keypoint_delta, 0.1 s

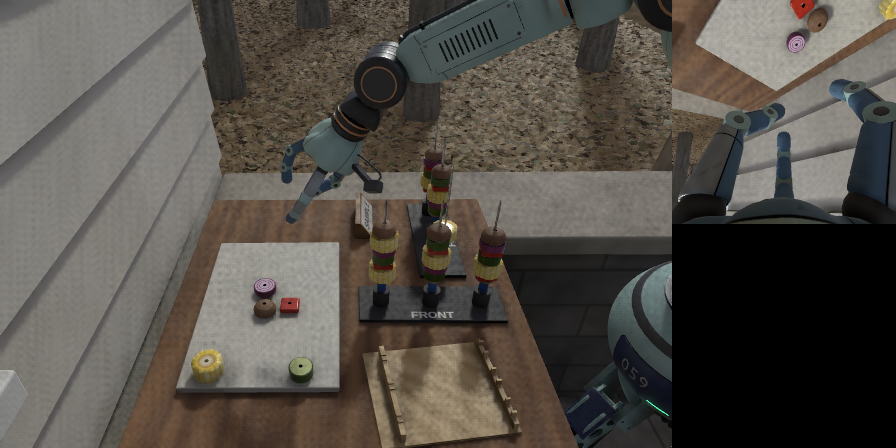R -61 445 735, -50 85 17, -83 -41 -38, 55, tips 0 -8 147, 53 31 147, -33 19 147. Base. Camera 656, -1 57 82, 100 1 0

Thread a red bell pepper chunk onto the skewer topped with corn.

R466543473498499498504501505t500500500i500501501m500500500 B500500500
